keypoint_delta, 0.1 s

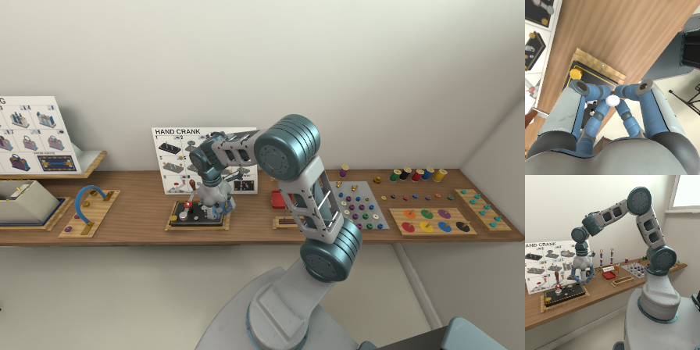R -160 643 459, -1 100 0, -25 0 -97, 18, tips 0 -18 156, 18 0 156, 0 19 157, -18 0 156. Base. Head -43 45. Camera 746, 0 71 71, 100 0 0

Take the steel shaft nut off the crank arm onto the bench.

R539530488506500480499500515t500520488i467500478m500465476r533500478 B500500500
